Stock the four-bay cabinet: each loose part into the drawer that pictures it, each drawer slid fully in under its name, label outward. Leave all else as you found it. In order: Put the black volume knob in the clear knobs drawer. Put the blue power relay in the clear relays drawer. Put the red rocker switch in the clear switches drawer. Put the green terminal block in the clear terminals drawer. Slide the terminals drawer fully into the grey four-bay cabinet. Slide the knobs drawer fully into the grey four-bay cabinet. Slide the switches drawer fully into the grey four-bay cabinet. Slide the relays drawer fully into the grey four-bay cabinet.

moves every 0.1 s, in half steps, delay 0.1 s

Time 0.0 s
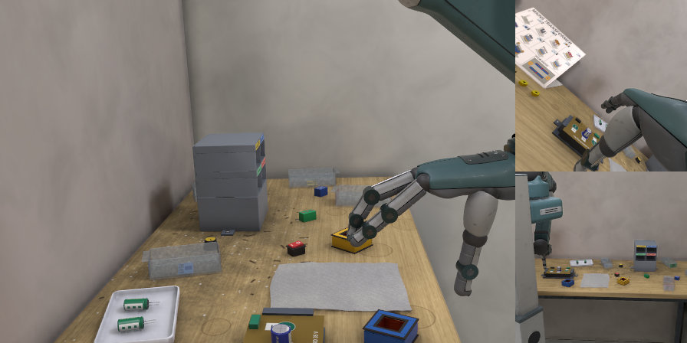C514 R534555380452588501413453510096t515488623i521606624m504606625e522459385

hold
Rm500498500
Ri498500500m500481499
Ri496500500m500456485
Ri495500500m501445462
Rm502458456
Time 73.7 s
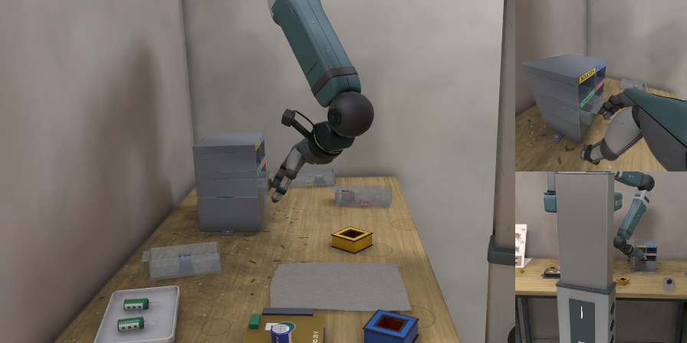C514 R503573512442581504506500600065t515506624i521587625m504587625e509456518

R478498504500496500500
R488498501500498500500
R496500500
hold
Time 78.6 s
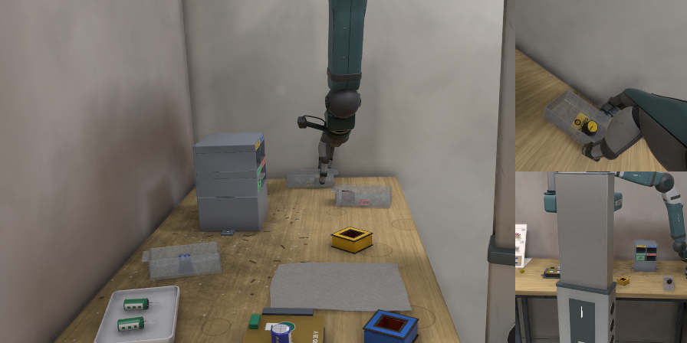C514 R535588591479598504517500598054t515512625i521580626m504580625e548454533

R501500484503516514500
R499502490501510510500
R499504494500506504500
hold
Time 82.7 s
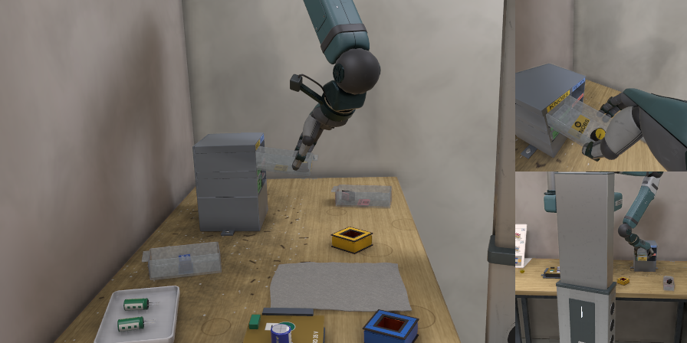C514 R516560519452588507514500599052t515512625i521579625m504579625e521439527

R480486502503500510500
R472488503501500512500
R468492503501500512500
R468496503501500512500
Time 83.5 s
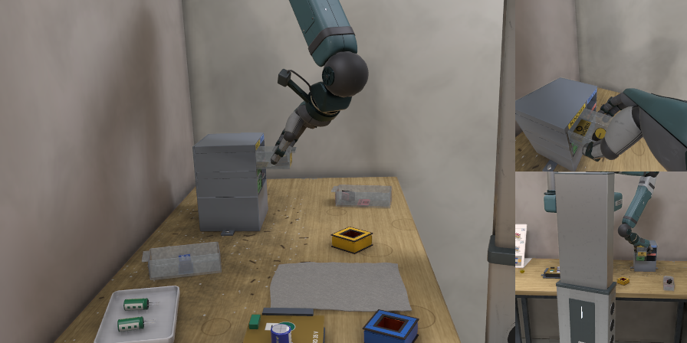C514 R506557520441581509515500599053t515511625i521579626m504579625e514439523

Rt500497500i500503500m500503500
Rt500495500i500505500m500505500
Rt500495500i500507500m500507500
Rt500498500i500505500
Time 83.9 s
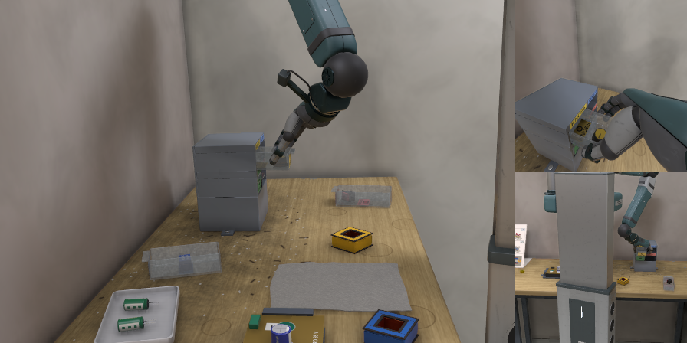C514 R505557520441580509515500599062t515507625i521584626m504584625e514439523

Rm500503500
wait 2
R502500500
R512500499500502500500
R524502496500506500500
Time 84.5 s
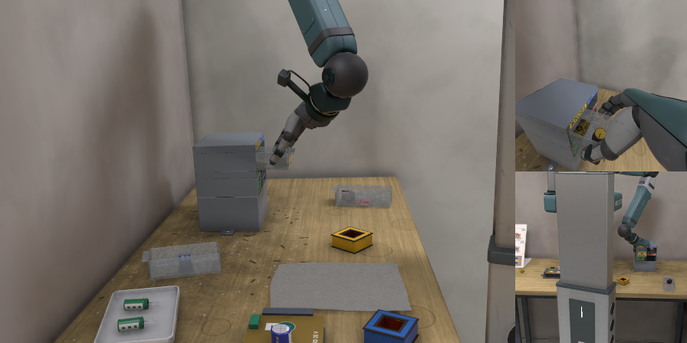C514 R506557520441580509515500599065t515506625i521587626m504587625e515439524

R542504494500512500500
R551506491500514500500
R539508482500510500500
R520508472500502500500
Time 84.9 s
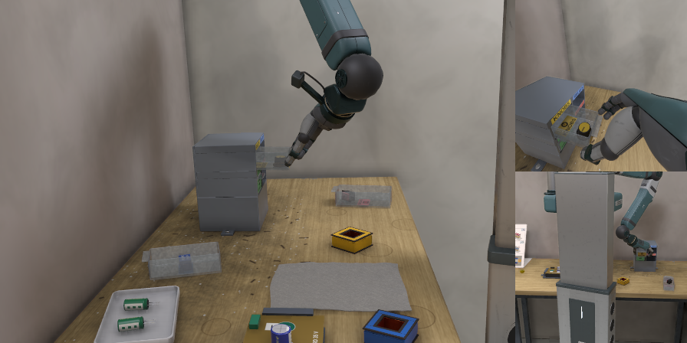C514 R515558518442580514523500597065t515506625i521587626m504587625e521444527

R503510464502494500500
R488512461502490500500
R476508476500488500500
R463502493498486500500
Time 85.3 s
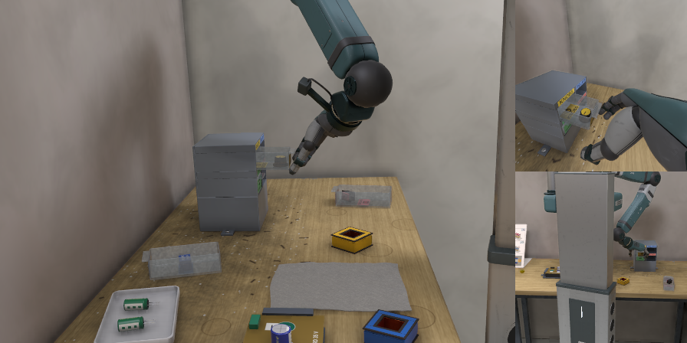C514 R513560511441580511517499598065t515506625i521587626m504587625e516450524

R454500504500486500500
R452500506500486500500
R455500508500488500500
R463500507500490500500
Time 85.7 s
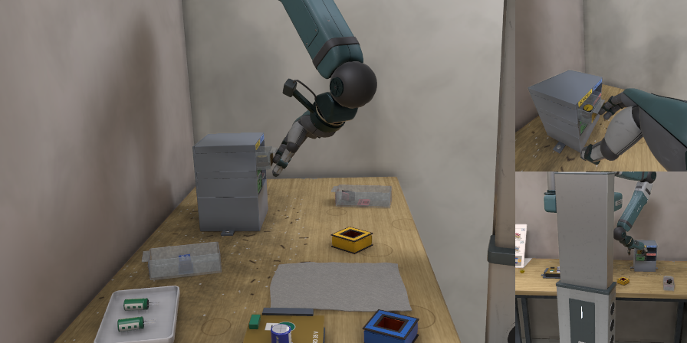C514 R504560512440580505507500600065t515506625i521587626m504587625e509446520

R472498504500494500500
R480498504500496500500
R488500501
hold
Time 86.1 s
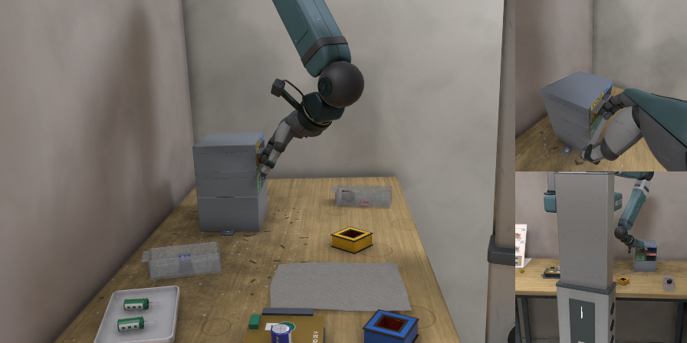C514 R499560512440580502504500600065t515506625i520587625m504587625e506443518

hold
R510500497500502500500
R524502496500506498500i502501500
R544506500501508492500i501501500
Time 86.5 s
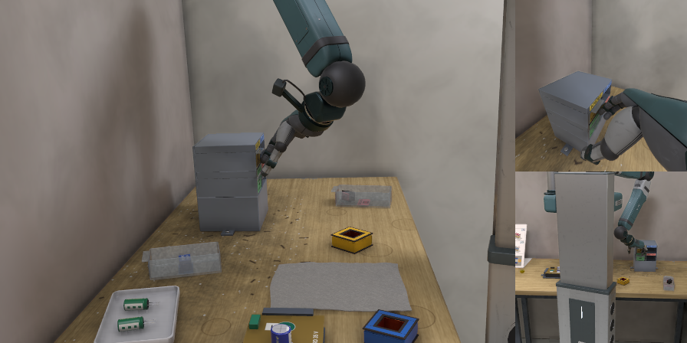C514 R502560512441580503506500600065t515506625i521587626m504587625e508444519

R563510506501508486500
R580516515500508476500
R590522522499506468500
R595524526497506464500
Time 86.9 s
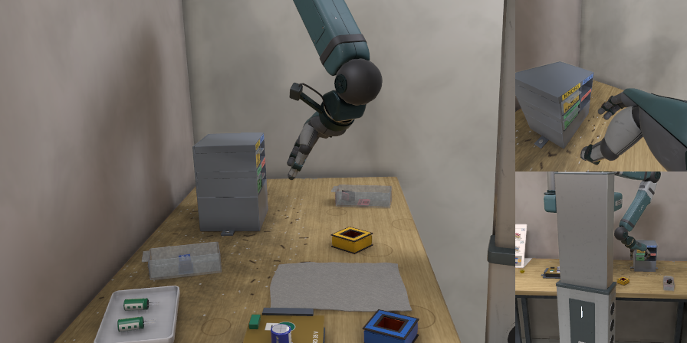C514 R518564515455589507511498599066t515506625i522588626m504587625e522445527

R597526527493506466500
R599526527489504467500
R599526527487504467500
R599526529485502471500
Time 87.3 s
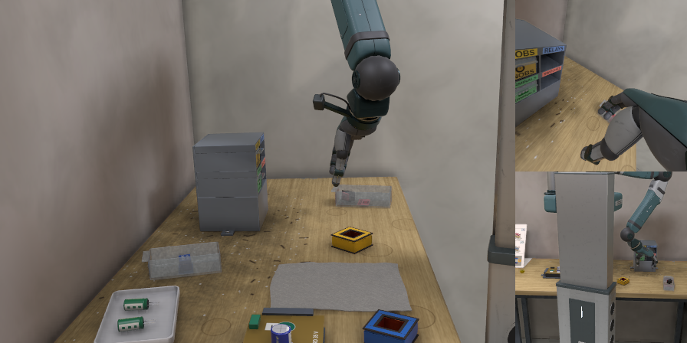C514 R540570520478598501514502599066t515506625i522588626m504587625e544442534

R599526529484500473500
R593522524484498477500
R578518521486498483500
R558514515489498489500
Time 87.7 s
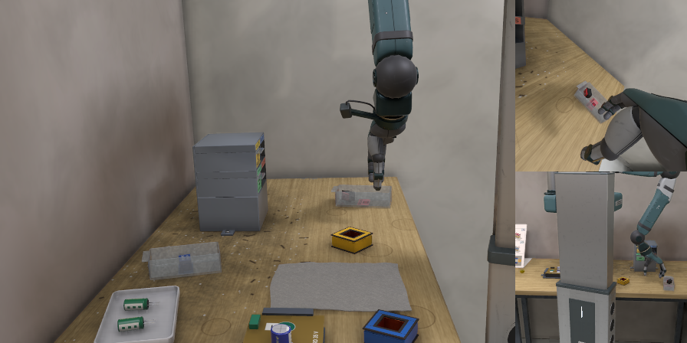C514 R559575525495599489515511598066t515506625i522588626m504587625e564438534

R537508509493498493500
R518502504
hold
hold
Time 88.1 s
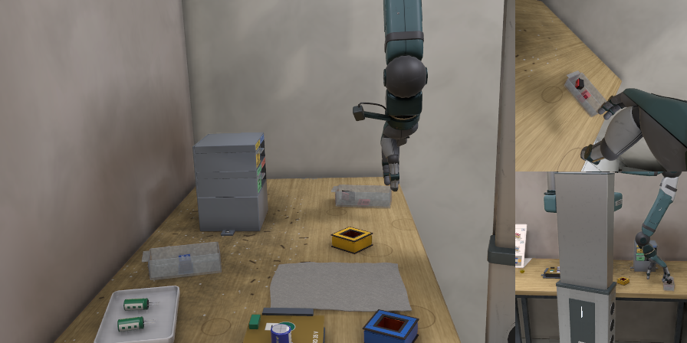C514 R564576526498599486514514598066t515506625i522588626m504587625e569437534

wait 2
Rt501500500
Rt517507501i500510499m500505501
Rt544531494i502526493m500519501
Rt555556477i503540484m500539495
Rt537573460i504542476m501554481
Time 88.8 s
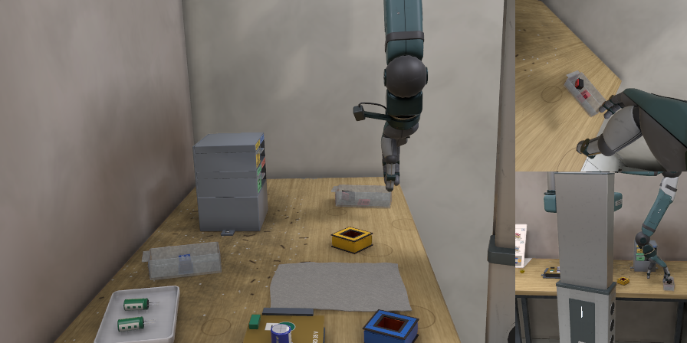C514 R564576526498599486514514598065t545522624i523605622m504599627e569437534

Rt499571455i503526483m501545477
Rt486546468m501522486
Rt484523483i501507493m500507494
Rt493505498i501501499m500494506
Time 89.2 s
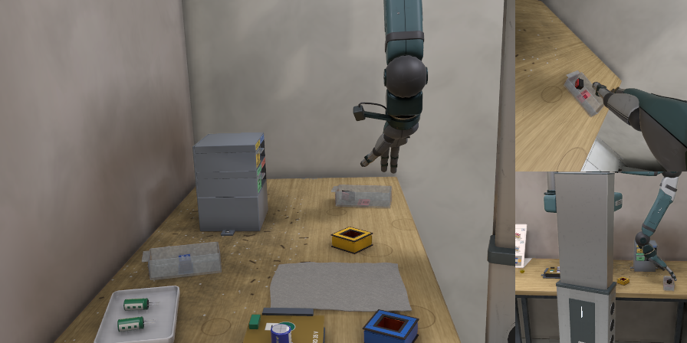C514 R564576526498599486514514598029t562599577i526638602m504649606e569437534

Rt495494509i502490509m500452521
Rt490485516i503480516m501404501
Rt481480516i502477516m501402454
Rt481484510i501484510m500440442
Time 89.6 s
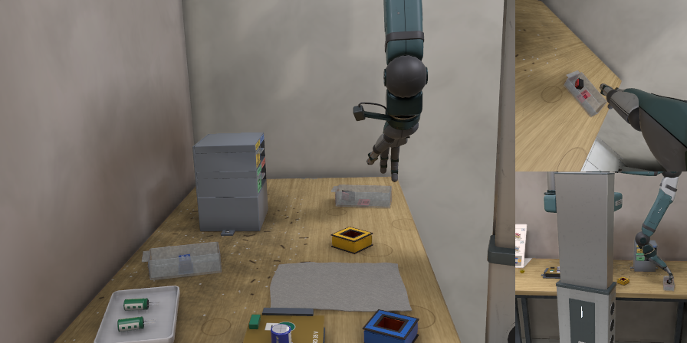C514 R564576526498599486514514598000t552593587i529627612m506575622e569437534

Rt484491505i500491505
Rt493496502i500492504
Rt498497502m500500494
R500502500t500497501m500501495
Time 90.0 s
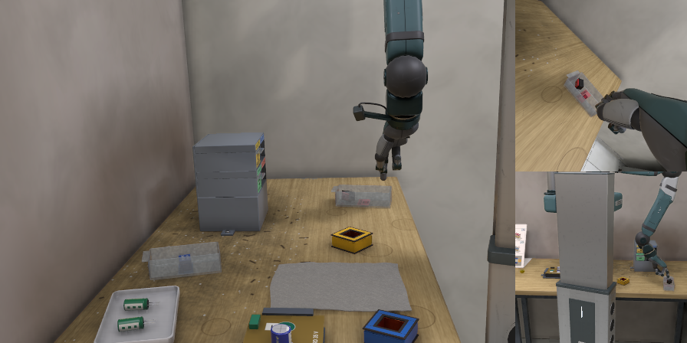C514 R564576526498599486514514598000t533580594i529612621m505539569e569437534

R500512498t500498500i500499500
R500524498t499499499m500501498
R500534498
R500540496
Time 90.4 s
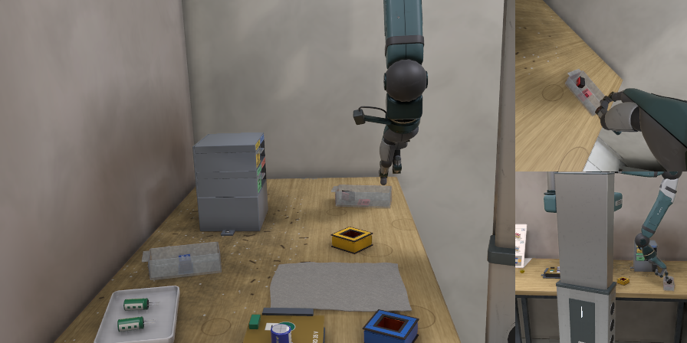C514 R564580526498599486514514598000t533578594i529610621m505540564e569442534

R497530490
R494516480
R491506465500498500500
R483502449500496500500
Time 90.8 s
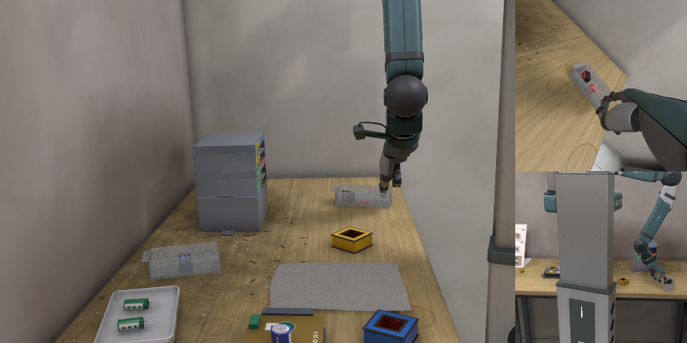C514 R563586523498599486514514598000t533578594i529610621m505540564e568448533

R479500446500494500500
R475500448500492500500
R475500448500492500500
R475500448500490500500
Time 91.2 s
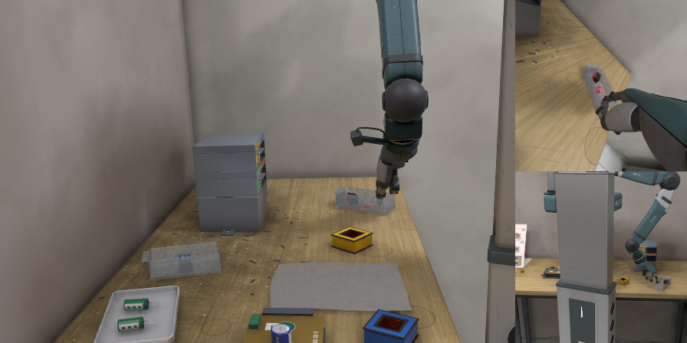C514 R559586511499599486509514599000t533578594i529610621m505540564e564453533

R473500448500488500500
R469500451500486500500
R464500455500482500500
R460500459500476500500
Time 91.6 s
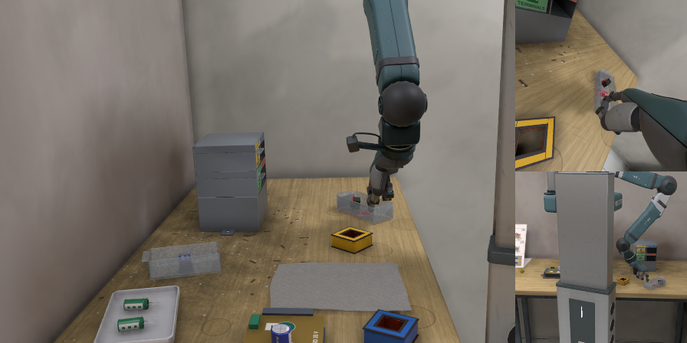C514 R553586500500599486500514599000t533578594i529610621m505540564e555460532

R451500472500472500500
R445500487498470500500
R444500503498470500500
R443500515500472500500
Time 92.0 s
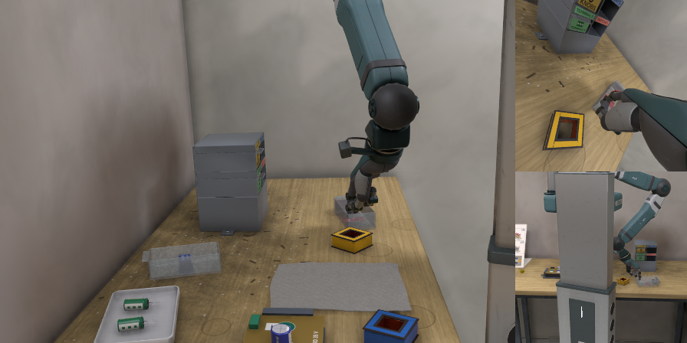C514 R543586496503599486479514597000t533578594i529610621m505540564e537460530

R446500523500476500500
R449498531500482500500
R453498534500486502500
R455500538500488502500
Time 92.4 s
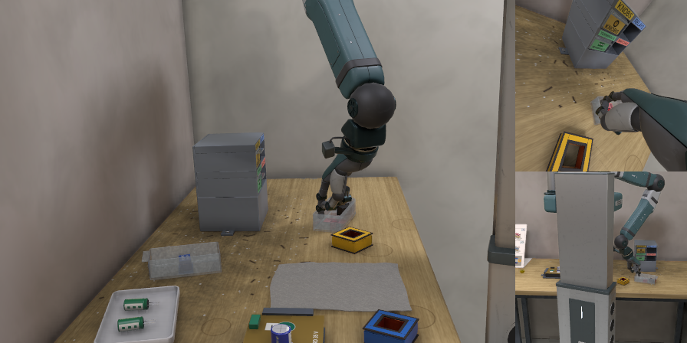C514 R532585501506599487463514592000t533578594i529610621m505540564e524454527

R460500542500492500500
R464500545500494500500
R470500549
R479500552500502500500
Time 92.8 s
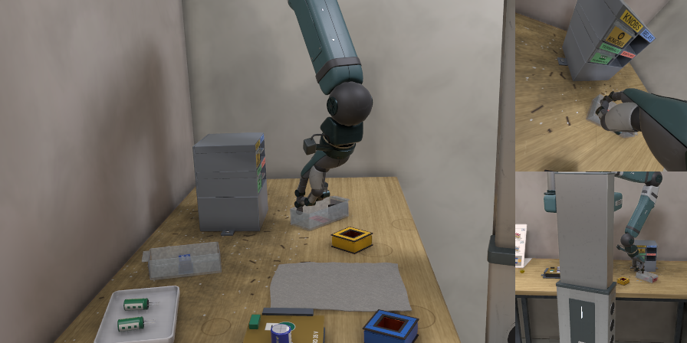C514 R523586511506599487457514589000t533578594i529610621m505540564e520448526

R489498555500506500500
R497498554500508500500
R502500544500508500500
R505500530
